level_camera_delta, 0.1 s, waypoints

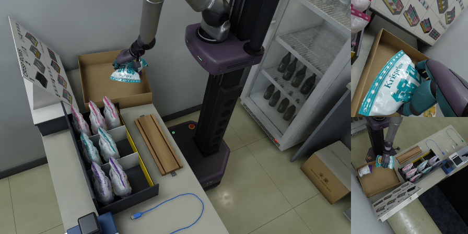R -166 893 999, 7 98 21, -99 5 9, 70, tips 15 1 124, 21 87 126, 4 85 125, -13 83 122, -28 83 109. Base. Camera 1896, 6 77 63, 100 -8 0

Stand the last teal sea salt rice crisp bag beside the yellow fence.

R523482463469496501485t499504501i500499500m500500500r500499500l500500500 B500500500
